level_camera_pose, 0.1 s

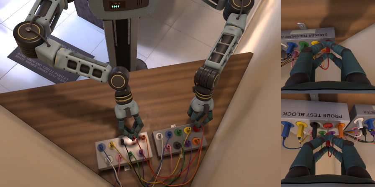R 5 762 188, 21 72 -66, 96 -1 30, 0, tips 19 -4 131, 19 5 132, -19 8 130, -19 -8 131. L 283 815 252, 7 88 -47, 99 -1 14, 0, tips 19 2 131, 19 -8 132, -19 -8 131, -19 8 131. Base. Camera 906, 5 91 42, 100 -5 0
R501691297521572434596499530000t500500500i500500500m500500500r500500500 L571704313507588453599499514000t500500500i500500500m500500500r500500500 B500500500

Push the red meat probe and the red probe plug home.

R501695297521572434596499530001t500524485i500462471m500467477r500534475 L570705313t500475482i500537472m500534475r500466475
